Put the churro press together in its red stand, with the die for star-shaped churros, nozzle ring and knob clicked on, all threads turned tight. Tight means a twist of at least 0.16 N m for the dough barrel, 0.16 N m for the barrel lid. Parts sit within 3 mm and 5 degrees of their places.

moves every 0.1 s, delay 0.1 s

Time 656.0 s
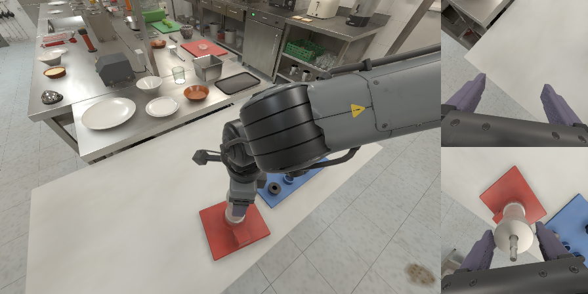C549 R509600295500600500488500599070e582509288 L370575263510584553589516457094e384530153

R500500501500450500500
R500500500500449500500e500500499
R500500500500453500500e501503503
R500500500500471500500
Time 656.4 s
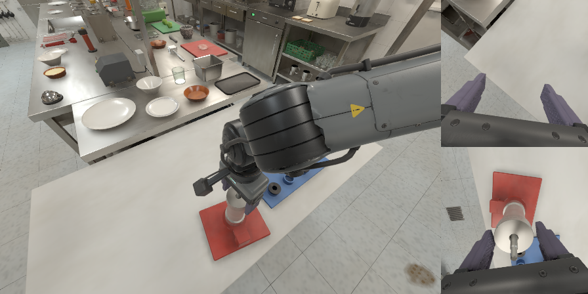C549 R509601295500600500422500563070e582509288 L370575263510584553589516457094e384530153

R500500500500490500500
hold
hold
R500500500500500500478
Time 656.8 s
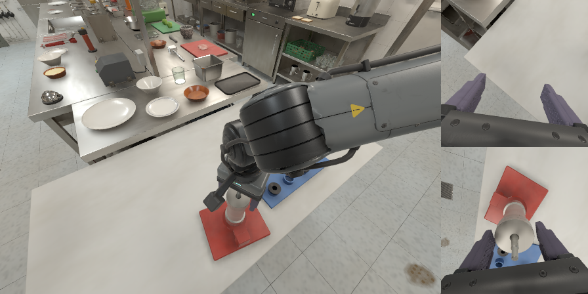C549 R509601295500600500413500549070e582510289 L370575263510584553589516457094e384530153

hold
hold
hold
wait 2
R500500500500504500500
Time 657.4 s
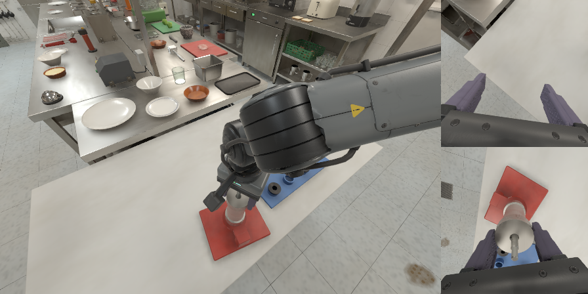C549 R509601295500600500413500549059e582510288 L370575263510584553589516457094e384530153

R500500500500522500500
R500500500500541500500
R500500500500549500500
R500500500500550500500e501504504
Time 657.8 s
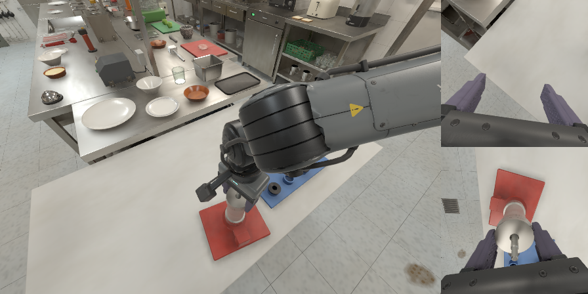C549 R509601295500600500441500581059e582512291 L370575263510584553589516457094e384530153

R499500500500550501500
R499500500500551500500
R500500501500551500500e500504504
R500500501500551500500
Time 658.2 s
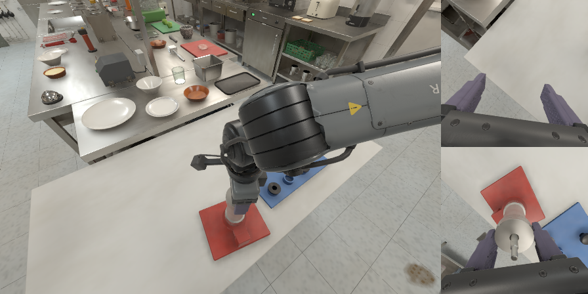C549 R509601295500600499514501599059e583514293 L370575263510584553589516457094e384530153

R500500500501551500500
R500500501501551500500e500504503
R500500501500550500500
R500500501500550500500e499498498
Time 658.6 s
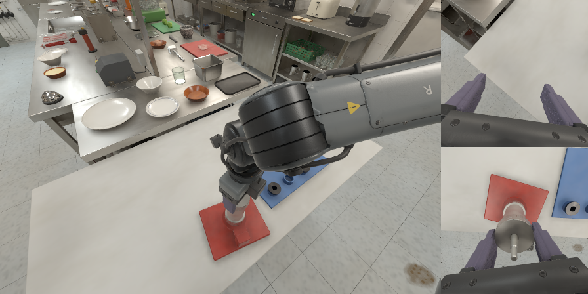C549 R509601295500600499580501561059e583516295 L370575263510584553589516457094e384530153

R500500501501551499500e499494495
R500500500501551500500
R500500500500551500500e500502502
R500500500500550500500
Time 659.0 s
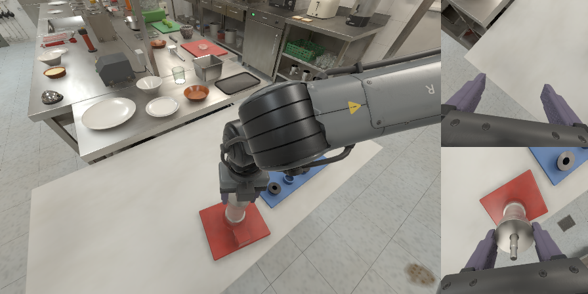C549 R509601295500600500599500487059e583516294 L370575263510584553589516457094e384530153

R500500500500550500500e499498499
R500500501500551500500e500495495
R500500501500551500500
R500500500500551500500e500503503
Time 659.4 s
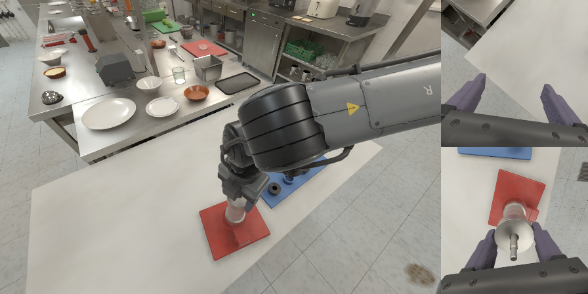C549 R509601295500600500569500428059e583515294 L370575263510584553589516457094e384530153

R500500500500551500500
R500500501500550500500e501499499
R500500501500550500500e501495494
R500500500501551500500
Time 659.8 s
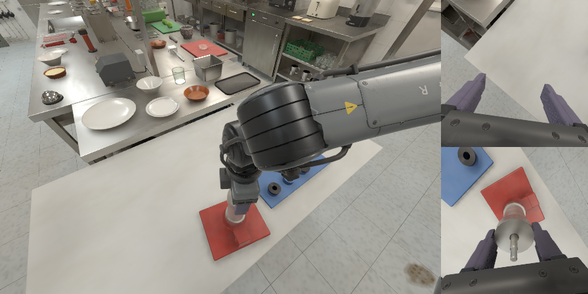C549 R509601295500600499499499400059e582516294 L370575263510584553589516457094e384530153

R500500500501551500500e501503503
R500500501500547500500
R501500501500529500500
hold
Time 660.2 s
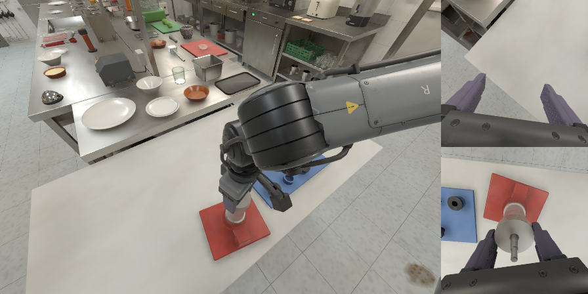C549 R508601295500600499430500428059e583517295 L370575263510584553589517457094e384530153

hold
hold
R500500500501500500511
hold
hold
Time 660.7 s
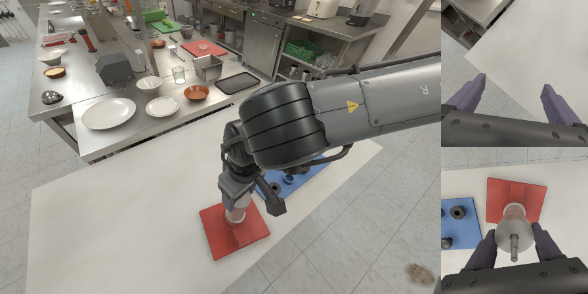C549 R509601295499600500425499434059e583517295 L370575263510584553589516457094e384530153

hold
hold
hold
R500500500500488500500
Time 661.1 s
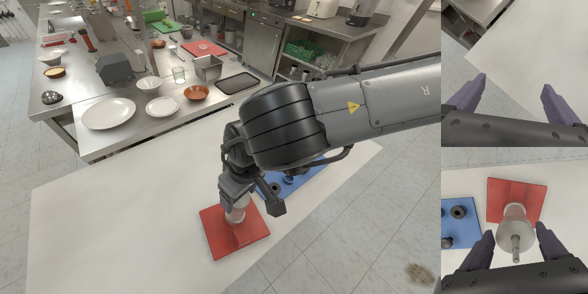C549 R509601295499600500425500434070e583517295 L370575263510584553589516457094e384530153

R500499500500467500500e499494495
R500499500500452500500
R500500500500447499500
R500501500500447500500e498494495
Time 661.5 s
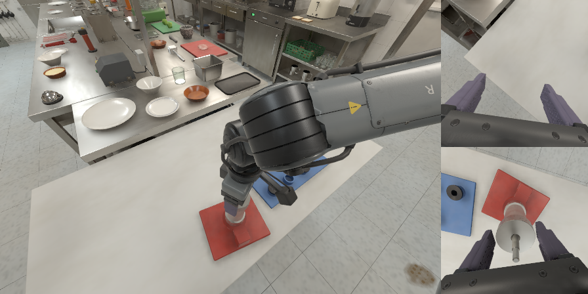C549 R509601295500600500469500405070e583515294 L370575263510584553589516457094e384530153

R500500500500447500500
R500500500500446500500
R500500500500447500500e500494494
R500500500501447500500
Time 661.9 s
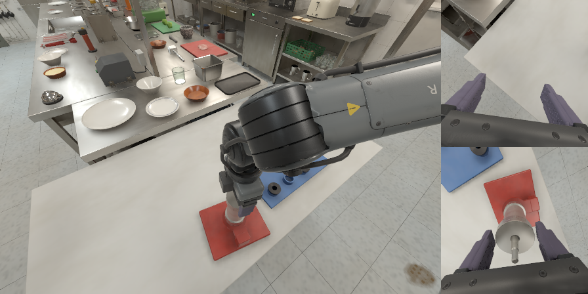C549 R508601295500600499549500413070e582512291 L370575263510584553589516457094e384530153

R500500500501447500500
R500500500500447500500e500494494
R500500500500446500500
R500499500500446500500e499493493
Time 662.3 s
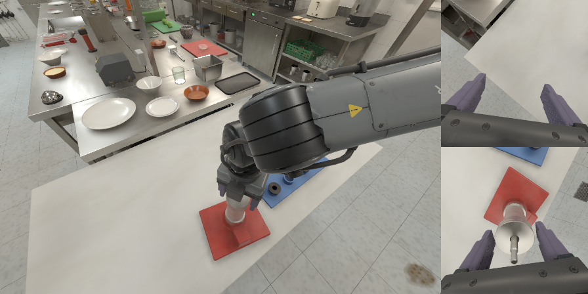C549 R508601295500600500597500475070e582510289 L370575263510584553589516457094e384530153

R500500500500447500500
R500500500500447500500e501502502
R500500500500447500500
R500500501500447500500
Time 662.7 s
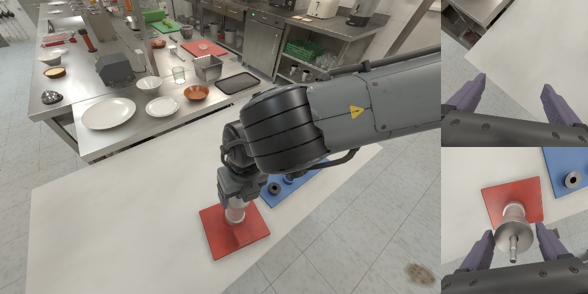C549 R509601295500600500584500554070e582509288 L370575263510584553589516457094e384530153

R500500500500447500500
R500500500500447500500e501502502
R500500500500447500500
R500500500500447500500
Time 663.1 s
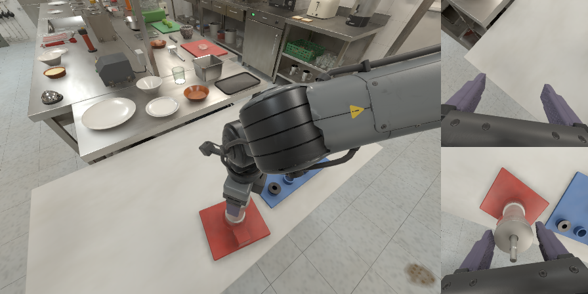C549 R509601295500600500528500596070e582509288 L370575263510584553589516457094e384530153

R500500500500446500500
R500500500500447500500e501503503
R500500500500447500500
R500500500500447500500
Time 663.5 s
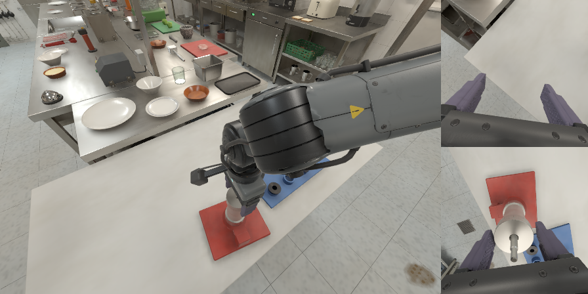C549 R509601295500600500441500581070e582509288 L370575263510584553589516457094e384530153

R500500500500446500500
R500500500500447500500e501501502
R500499500500447500500
R500500500500459500500
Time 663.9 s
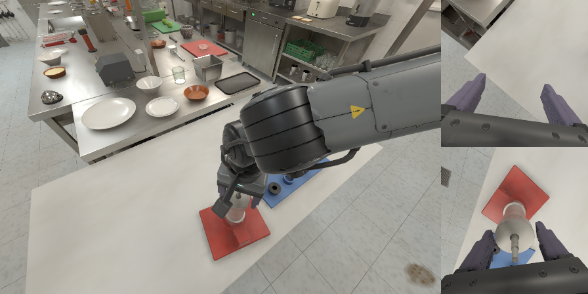C549 R508601295500600500401500512070e582509288 L370575263510584553589516457094e384530153

R500500500500480500500
R500500500
hold
hold
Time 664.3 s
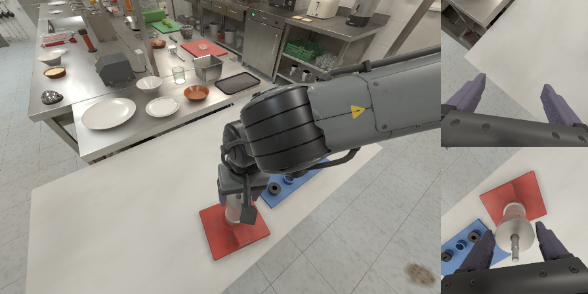C549 R509601295500600500401500484070e582509288 L370575263510584553589516457094e384530153

R500500500500501500478
hold
hold
hold
hold
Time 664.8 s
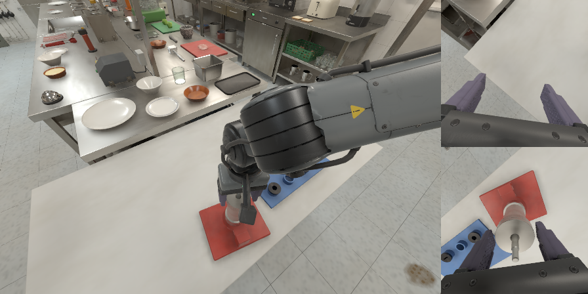C549 R509601295500600500401500485069e582509288 L370575263510584553589516457094e384530153

hold
hold
hold
R500500500500511500500
R500500500500532500500
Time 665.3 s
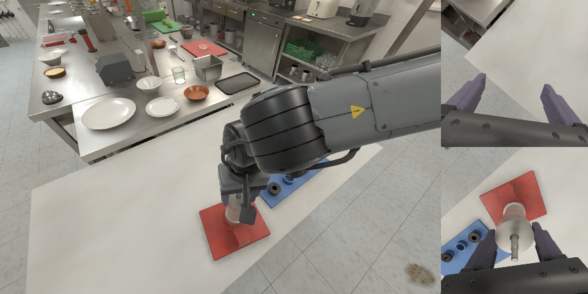C549 R509601295500600500401500487059e582509288 L370575263510584553589516457094e384530153

R500500500500546500500
R500500500500549500500e501505504
R500500500500550500500
R500500500500550500500
